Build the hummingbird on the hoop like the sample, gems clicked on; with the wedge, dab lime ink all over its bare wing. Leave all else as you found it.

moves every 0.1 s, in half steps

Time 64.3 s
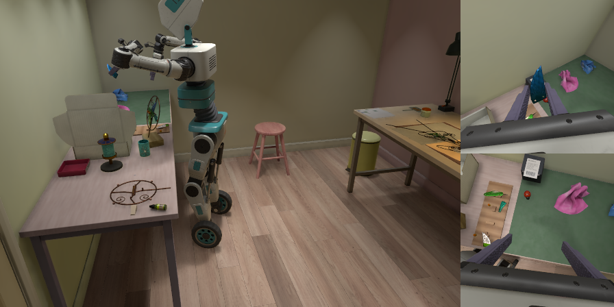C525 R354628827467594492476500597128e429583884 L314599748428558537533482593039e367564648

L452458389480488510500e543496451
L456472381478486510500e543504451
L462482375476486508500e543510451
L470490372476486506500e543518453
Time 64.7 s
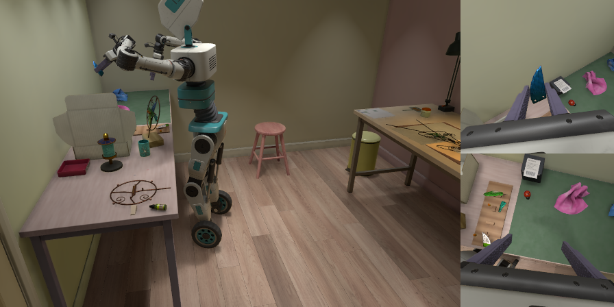C525 R354628827467594492476500597128e429583884 L304592723421557521525499597039e376565636

L478496370476486504500e547520453
L484498370476486504500e547522459
L490500370474486502500e547528459
L498502370474486500500e549526463
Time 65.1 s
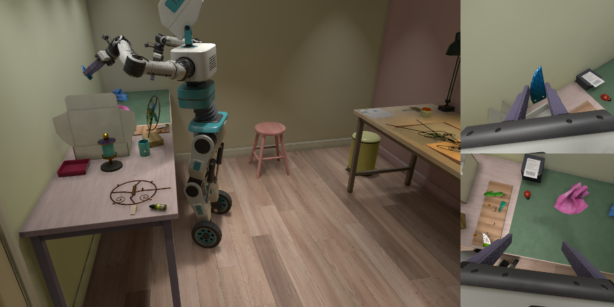C525 R354628827467594492476500597128e429583884 L300592694418557503515518597039e387570626

L506502368476486500500
L514504368476486498500
L522508370476486496500
L528510374476486496500
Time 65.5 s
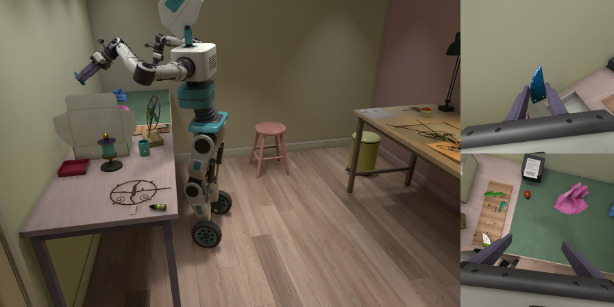C525 R354628827467594492476500597128e429583884 L302593665420558484507535594039e399578619

L534512376476486494500
L542516377478486492500
L550520379478486492500
L556522383478486492500
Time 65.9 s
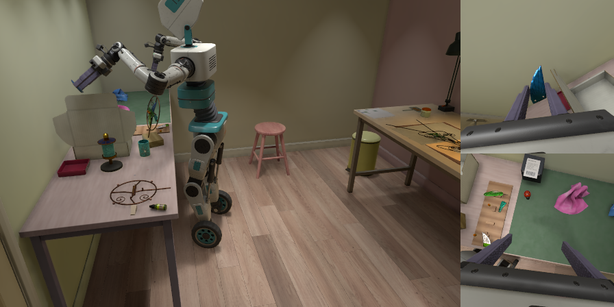C525 R354628827467594492476500597128e429583884 L311596638425557467500550587039e413588614

L562526389480484490500e560550495
L566532393482484488500
L571540401484486486500
L581546407486486482500
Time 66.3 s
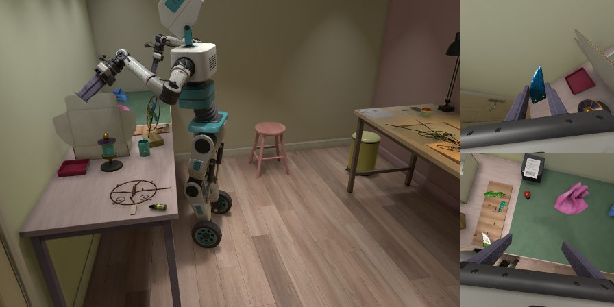C525 R354628827467594492476500597128e429583884 L325603614435558451496562579039e428599613

L589554419492486478500e568540511
L593560433496488476500e568536515
L599566447502488474500e564534519
L605570460508488472500e562528521
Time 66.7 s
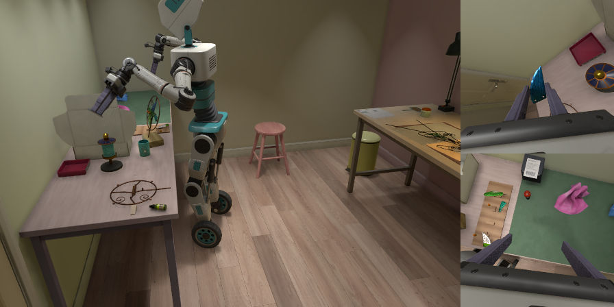C525 R354628827467594492476500597128e429583884 L346617598450566444500565576039e443607617

L604576472516490470500e558524523
L600582476522492468500e550514521
L583584459528492468500e532506512
L561584439534494471500e510498502
